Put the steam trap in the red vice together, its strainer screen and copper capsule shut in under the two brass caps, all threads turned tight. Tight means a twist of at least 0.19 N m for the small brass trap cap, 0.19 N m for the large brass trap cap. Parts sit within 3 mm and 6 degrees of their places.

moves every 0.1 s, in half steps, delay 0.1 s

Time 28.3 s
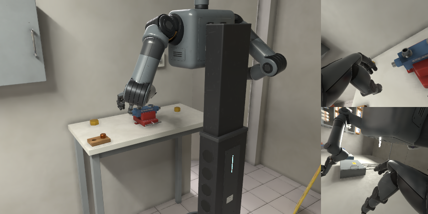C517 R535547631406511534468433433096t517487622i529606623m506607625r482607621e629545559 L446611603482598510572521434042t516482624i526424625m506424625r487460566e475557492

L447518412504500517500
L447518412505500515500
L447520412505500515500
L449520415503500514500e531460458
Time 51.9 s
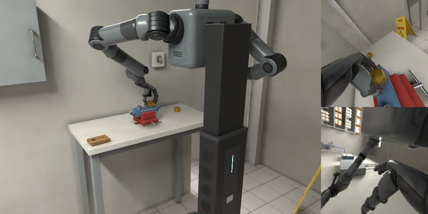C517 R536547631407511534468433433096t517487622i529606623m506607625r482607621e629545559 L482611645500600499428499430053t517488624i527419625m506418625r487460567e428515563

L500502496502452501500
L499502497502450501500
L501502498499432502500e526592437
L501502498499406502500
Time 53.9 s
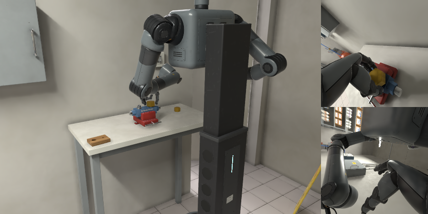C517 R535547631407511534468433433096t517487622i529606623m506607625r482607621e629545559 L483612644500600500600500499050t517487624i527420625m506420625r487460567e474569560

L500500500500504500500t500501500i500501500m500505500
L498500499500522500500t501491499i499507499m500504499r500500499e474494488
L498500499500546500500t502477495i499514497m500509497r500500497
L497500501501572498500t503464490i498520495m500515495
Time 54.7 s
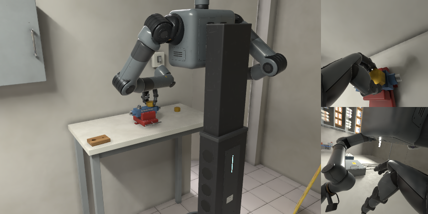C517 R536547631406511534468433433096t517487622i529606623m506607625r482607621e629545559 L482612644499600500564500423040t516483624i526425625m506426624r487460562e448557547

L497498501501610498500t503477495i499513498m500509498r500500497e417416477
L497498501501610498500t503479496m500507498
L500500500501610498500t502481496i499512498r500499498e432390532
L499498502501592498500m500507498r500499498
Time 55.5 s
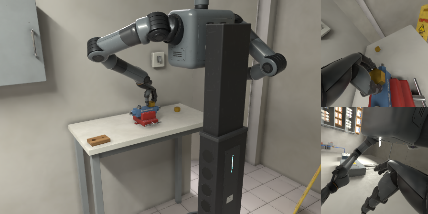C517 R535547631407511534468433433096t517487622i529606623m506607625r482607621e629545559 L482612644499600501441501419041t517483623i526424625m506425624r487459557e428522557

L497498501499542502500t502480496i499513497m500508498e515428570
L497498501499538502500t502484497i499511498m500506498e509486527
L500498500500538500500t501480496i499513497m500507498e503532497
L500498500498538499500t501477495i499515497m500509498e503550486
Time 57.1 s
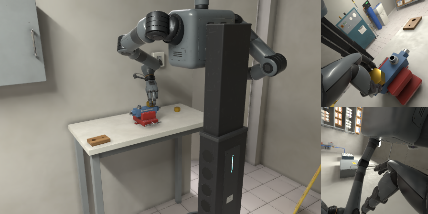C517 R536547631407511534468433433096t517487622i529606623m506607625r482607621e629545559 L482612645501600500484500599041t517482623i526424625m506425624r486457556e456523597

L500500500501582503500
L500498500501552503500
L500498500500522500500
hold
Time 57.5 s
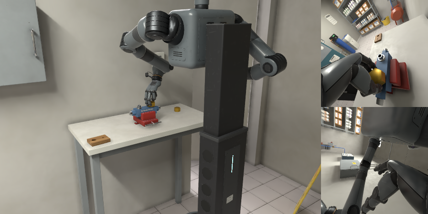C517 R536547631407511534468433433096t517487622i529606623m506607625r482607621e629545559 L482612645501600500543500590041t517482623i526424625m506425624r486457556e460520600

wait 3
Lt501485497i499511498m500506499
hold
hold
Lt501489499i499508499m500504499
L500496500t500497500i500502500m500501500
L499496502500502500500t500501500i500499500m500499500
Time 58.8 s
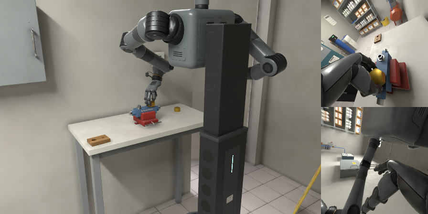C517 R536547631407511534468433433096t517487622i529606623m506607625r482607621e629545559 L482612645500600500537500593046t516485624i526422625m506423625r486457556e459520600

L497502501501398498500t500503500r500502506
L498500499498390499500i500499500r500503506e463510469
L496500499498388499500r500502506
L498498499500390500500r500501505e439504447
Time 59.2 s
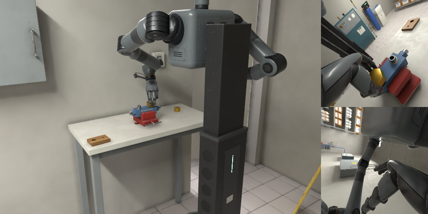C517 R536547631407511534468433433096t517487622i529606623m506607625r482607621e629545559 L482612645500600500466500594054t516488624i527418625m506418625r487459561e454523596

L498500499501390498500m500501500
L498500499501390498500e432494425
L499500497500390500500
L499498497500390500500e440478420
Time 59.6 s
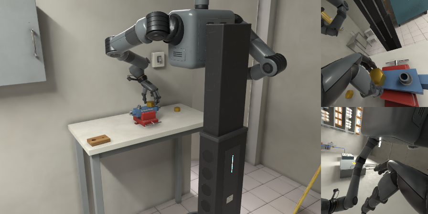C517 R535547631406511534468433433096t517487622i529606623m506607625r482607621e629545559 L482612645499600500404499526053t516489624i527419625m506419625r487460566e437522578

L499500497501394498500
L501500498503418499500e467460458
L503500497503442499500
L502500501502454501500e489456496
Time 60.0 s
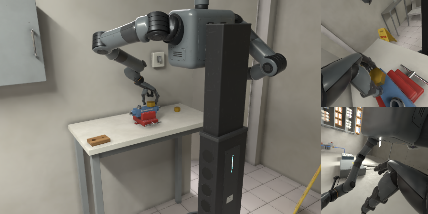C517 R535547631406511534468433433096t517487622i529606623m506607625r482607621e629545559 L481612645499600500407499462053t516489624i527419625m506419625r487460566e430517569

L500500500500456500500e491472490
L503500497501454498500e489512466
L505502493501452498500e490568430
L502500494503448499500e499596416
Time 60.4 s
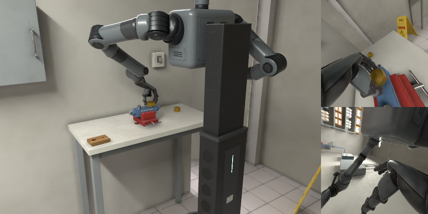C517 R536547631407511534468433433096t517487622i529606623m506607625r482607621e629545559 L481612645499600500426499432053t516489624i527419625m506419625r487460566e428512566

L496500499502446501500
L497500501502442501500
L500502500499422502500
L500502500499400502500
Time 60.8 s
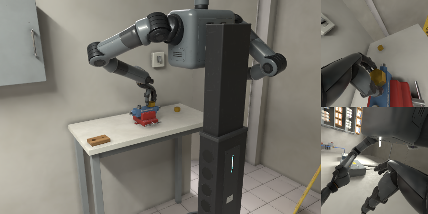C517 R535547631407511534468433433096t517487622i529606623m506607625r482607621e629545559 L482611644500600500466500406053t516489624i527419625m506419625r487460566e432538547

L501500498501388503500
L499500497501386503500e584594499
L498502499499388502500
L502502501499388502500e597570543
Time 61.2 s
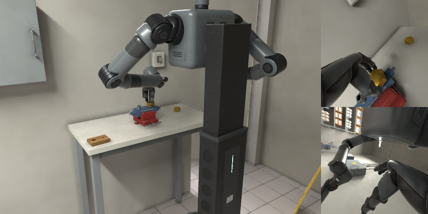C517 R535547631407511534468433433096t517487622i529606623m506607625r482607621e629545559 L482611644500600500537500407053t516489624i527419625m506419625r487460566e445554543

L503502499497388501500
L503502499497392503500
L505502498497408503500e581522562
L505500498497428503500t501498500
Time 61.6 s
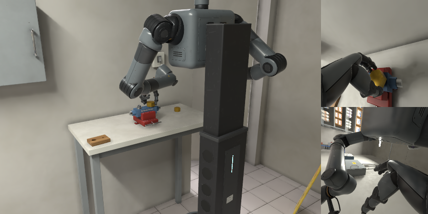C517 R535547631407511534468433433096t517487622i529606623m506607625r482607621e629545559 L482612645501600500594500466054t516490624i527419625m506419625r487460566e467567553

L501500498497460501500
hold
hold
hold
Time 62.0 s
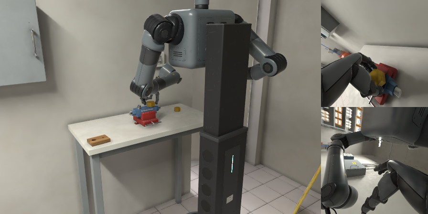C517 R536547631407511534468433433096t517487622i529606623m506607625r482607621e629545559 L482612645500600500600500499053t517488624i527419625m506419625r487460566e475569560

hold
hold
hold
L500502500500498500500
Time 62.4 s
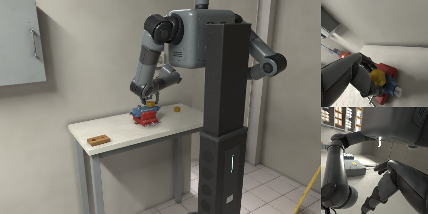C517 R536547631407511534468433433096t517487622i529606623m506607625r482607621e629545559 L482612644500600500600500498053t517488624i527419625m506419625r487460566e475569560

L500502500
hold
hold
L500500500500502500500t500495500i500505500m500505500
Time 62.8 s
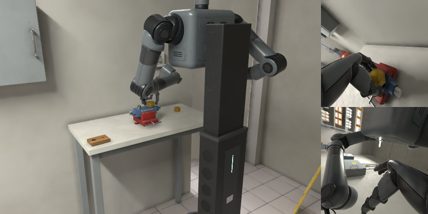C517 R535547631407511534468433433096t517487622i529606623m506607625r482607621e629545559 L482612645500600500600500499053t517488624i527419625m506419625r487460566e476569560

hold
L500500500500504500500t500495500i500505500m500505500
L500500500500508500500t500501500i499506500m500505500
L500500500500528500500t500494499i500505499m500503499e467494486
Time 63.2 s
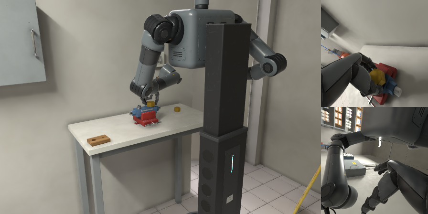C517 R536547631407511534468433433096t517487622i529606623m506607625r482607621e629545559 L482612645500600500600500497045t517485624i526423625m506424625r487460566e475569560

L500500500501552498500t501479496i499511498m500509497r500499498
L500500500501580498500t503466491i499517496m500514495r500500497
L498500499501600498500t503465490i499518496m500515495r500500497e403460447
L498498499503608499500t504465490i498519496m500516495r500500497
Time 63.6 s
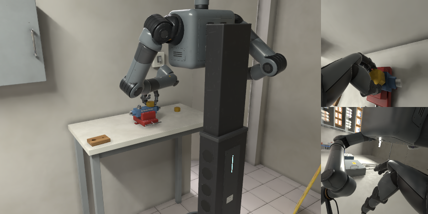C517 R536547631406511534468433433096t517487622i529606623m506607625r482607621e629545559 L483612645500600499582500442041t516482623i526424625m506426624r487460563e458563551

L496498500503610499500t504467491r500500497e402434453
L497498501500610500500t504469492i499517496m500514496r500500497
L497498501500610500500t503472493i499515497m500512497r500500497e418412486
L497500501501610498500t503475494i499514497m500511497
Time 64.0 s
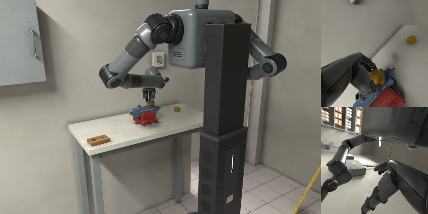C517 R535547631407511534468433433096t517487622i529606623m506607625r482607621e629545559 L482612644499600499511500401041t516482623i526424625m506426624r487460560e439547544

L497500501501606498500t502478495i499513497m500510497r500499498
L497498501501584498500t502479496i499512498m500509498r500499498
L497498501501562498500t502480496e471406562
L499498502501554498500r500499499
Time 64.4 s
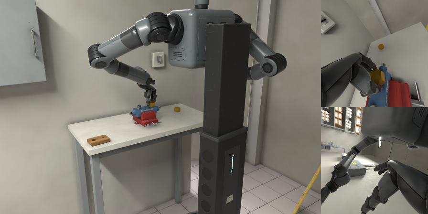C517 R535547631407511534468433433096t517487622i529606623m506607625r482607621e629545559 L482612644499600500452500412041t516483623i526424625m506426625r487459557e430531551

L499500502499552497500e496400584
L497500501498548499500t502478496i499513498m500510497r500499499e509416580
L497498503499544502500t502477495i499514497m500511497e512460549
L499498504499542502500e509510516
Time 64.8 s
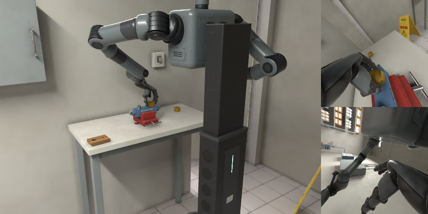C517 R536547631407511534468433433096t517487622i529606623m506607625r482607621e629545559 L482612645499600500420500439041t517482623i526424625m506426625r486458556e429511568

L499498502500542500500e507542498
L497498501499544497500t502476495e509554493
L497498501498562499500e521560508
L499500502500588500500
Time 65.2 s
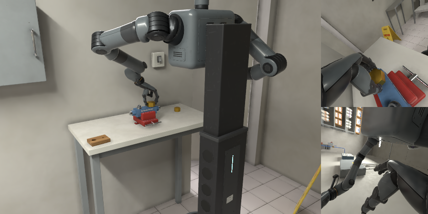C517 R535547631407511534468433433096t517487622i529606623m506607625r482607621e629545559 L482612645500600500406500466041t517482623i526423625m506425625r486458556e430518568

L499500502500604500500
L501498503498610499500e560514584
L501500503498610499500
L502500501500610500500e569498579
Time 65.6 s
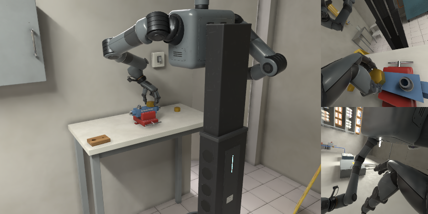C517 R536547631407511534468433433096t517487622i529606623m506607625r482607621e629545559 L482612645500600501410500543041t517482623i526423625m506425625r486458556e440525580

L502498501499612502500
L502500501499612502500e565486561
L502500501499610502500
L501500498499610502500e539482534
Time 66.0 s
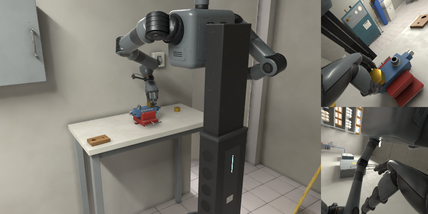C517 R536547631407511534468433433096t517487622i529606623m506607625r482607621e629545559 L482612645501600501482500598041t517482623i526424625m506425625r486458556e456523597

L501500498499598502500
L502500501499580502500
L502498501499552502500
L500498500499522502500
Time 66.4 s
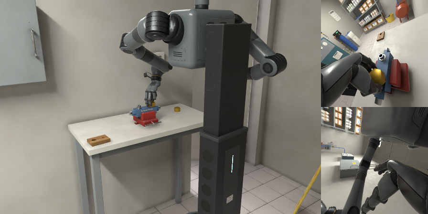C517 R536547631407511534468433433096t517487622i529606623m506607625r482607621e629545559 L482612645501600500541500591041t517482623i526424625m506426625r486458556e459520600

Lt501476495
hold
hold
hold
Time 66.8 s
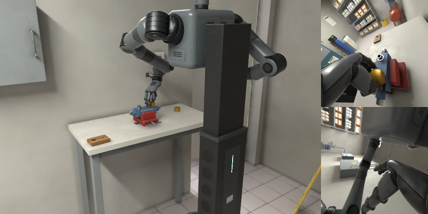C517 R535547631407511534468433433096t517487622i529606623m506607625r482607621e629545559 L482612645500600500543500590041t517482623i526424625m506425625r486458556e459520600

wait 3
L501498498500502500500t501483497i499510499m500508498
Lt500495500i500503500m500502500
L500498500500502500500t500501500i500499500m500499500
L502498501500496500500t500501500i500499500m500499500
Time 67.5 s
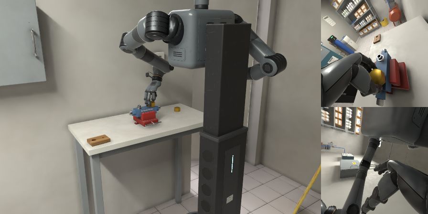C517 R535547631407511534468433433096t517487622i529606623m506607625r482607621e629545559 L482612645500600500544500590044t517484624i526423625m506425625r486458556e459520600

L500498500500472500500t500501500i500498500m500498500
L500498500500444500500t500502500i500498500m500498500e496508494
L497498501500416500500t500505500i500495500m500495500r500501502
L497500501500400500500i500497500r500501505
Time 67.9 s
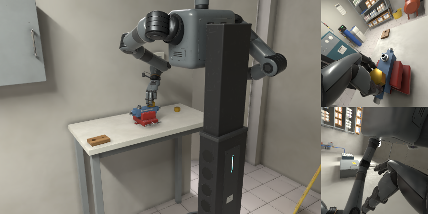C517 R536547631407511534468433433096t517487622i529606623m506607625r482607621e629545559 L482612645500600500505500600050t516487624i527420625m506421625r487458557e458522598

L498500499498394499500t500502500r500500506e466510472
L496500499498392499500r500501506
L496500500500392500500r500501505
L498500499500392500500r500501504e435502435
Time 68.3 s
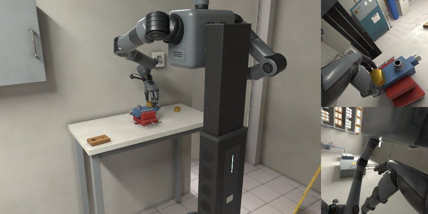C517 R536547631407511534468433433096t517487622i529606623m506607625r482607621e629545559 L482612645499600500430499572054t516489624i527418625m506418625r487459564e448525590

L498500499501392498500e433492428
L498500499501390498500
L499500497500390500500e440482420
L499500497500396500500
